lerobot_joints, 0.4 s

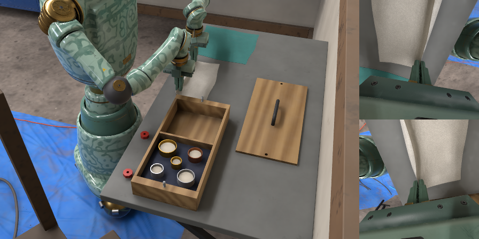R joints 64 17 -70 105 109 -132 26, 411 -38 32, -1 0 -100, 98 18 -1, 3. L joints 59 43 -67 124 109 -126 38, 377 168 32, 0 0 -100, -98 -18 0, 3. Torso joints 313. Base. Camera 951 -1083 952, -34 65 -68, 89 45 -1
{"right_j1.pos": 63.8, "right_j2.pos": 17.5, "right_j3.pos": -70.3, "right_j4.pos": 105.2, "right_j5.pos": 108.9, "right_j6.pos": -132.2, "right_j7.pos": 26.4, "right_grip.pos": 2, "left_j1.pos": 58.8, "left_j2.pos": 42.6, "left_j3.pos": -66.6, "left_j4.pos": 124.2, "left_j5.pos": 108.5, "left_j6.pos": -126.1, "left_j7.pos": 38.1, "left_grip.pos": 2, "t1.pos": 313.1, "forward.pos": 0.0, "left.pos": 0.0, "turn_left.pos": 0.0}

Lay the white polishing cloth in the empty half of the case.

{"right_j1.pos": 62.3, "right_j2.pos": 18.4, "right_j3.pos": -71.2, "right_j4.pos": 107.2, "right_j5.pos": 107.3, "right_j6.pos": -131.5, "right_j7.pos": 27.1, "right_grip.pos": 5, "left_j1.pos": 57.0, "left_j2.pos": 42.8, "left_j3.pos": -67.4, "left_j4.pos": 125.7, "left_j5.pos": 106.2, "left_j6.pos": -125.2, "left_j7.pos": 38.7, "left_grip.pos": 5, "t1.pos": 313.1, "forward.pos": 0.0, "left.pos": 0.1, "turn_left.pos": 0.0}
